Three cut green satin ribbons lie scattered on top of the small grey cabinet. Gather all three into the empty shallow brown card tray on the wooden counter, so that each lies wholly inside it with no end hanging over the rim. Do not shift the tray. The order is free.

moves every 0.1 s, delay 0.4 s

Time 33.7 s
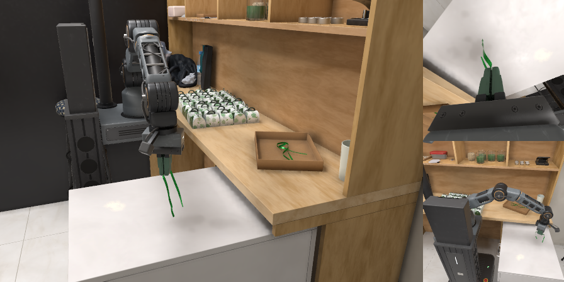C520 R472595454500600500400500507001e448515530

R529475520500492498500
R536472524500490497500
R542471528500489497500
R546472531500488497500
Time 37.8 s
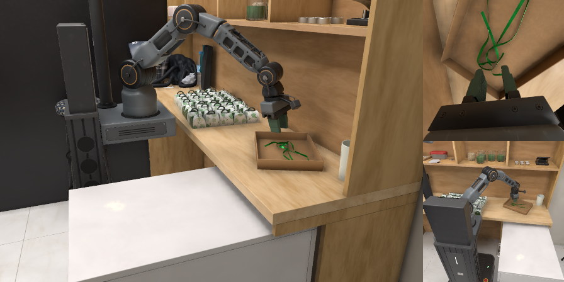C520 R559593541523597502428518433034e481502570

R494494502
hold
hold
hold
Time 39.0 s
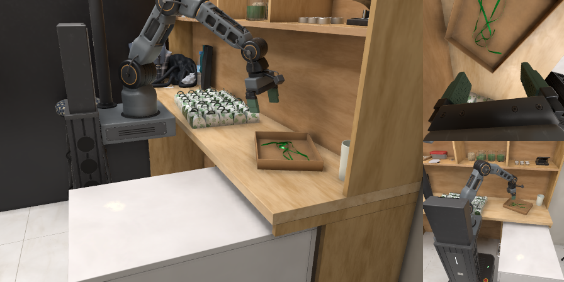C520 R547576545522597502428518433093e467489576

hold
hold
hold
hold
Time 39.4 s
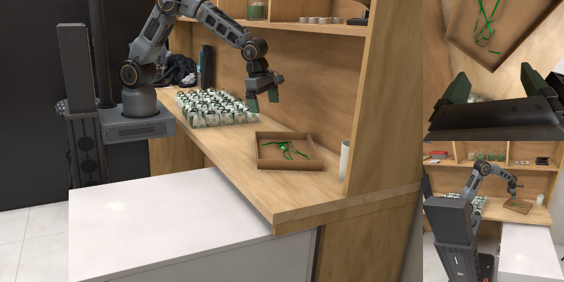C520 R547576545522597502428518433093e467489576

done
